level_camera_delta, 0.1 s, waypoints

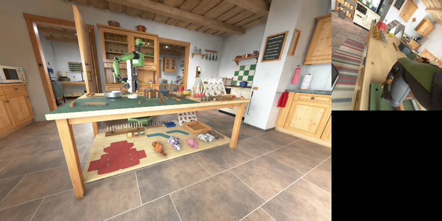R -609 167 1795, 9 100 1, 99 -9 -7, 3, tips 18 34 106, 18 57 108, 6 45 63, -10 43 55. Base. Camera 988, 1 27 96, 100 -2 0

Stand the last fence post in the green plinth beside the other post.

R501511500500509500497t501507497i502493496m500500500r500500500 B501500500
